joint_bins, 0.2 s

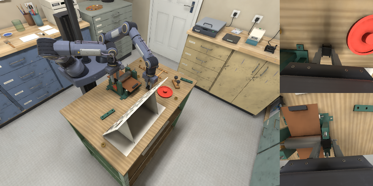R joints 12 41 54 92 -49 81 55, 461 -81 135, 1 0 -100, 0 -100 0, 37. L joints -13 60 -3 56 -18 69 107, 625 108 26, 0 0 -100, 100 -2 0, 28. Torso joints 482. Base. Camera 1024 -538 777, -40 54 -74, 78 63 4

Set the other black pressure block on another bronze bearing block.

127 121 129 122 135 136 129 107 126 120 132 124 126 141 109 43 128 128 128 128
